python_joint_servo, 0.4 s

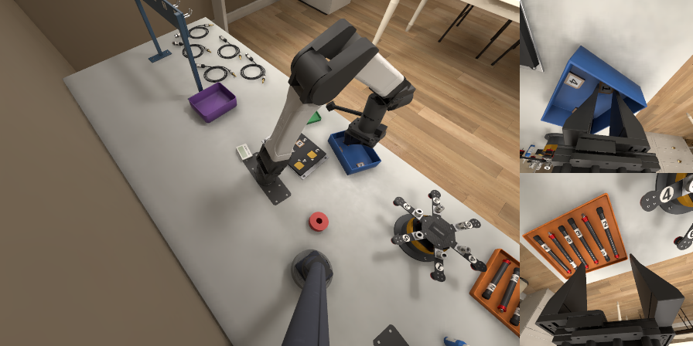R joints 0 22 78 77 89 2, 398 -294 120, 4 2 -100, 4 100 2, 75. L joints 11 16 109 52 81 -70, 382 253 18, 2 -17 -99, 99 16 -1, 24. Camera -125 53 625, 25 38 -89, 84 -55 0
right.servo_j([0.000, 0.386, 1.361, 1.350, 1.549, 0.043])
right.gripper.move(0.075)
left.servo_j([0.184, 0.279, 1.902, 0.910, 1.409, -1.217])
left.gripper.move(0.024)

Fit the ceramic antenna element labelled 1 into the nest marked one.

left.servo_j([0.192, 0.188, 1.844, 1.038, 1.415, -1.213])
left.gripper.move(0.021)
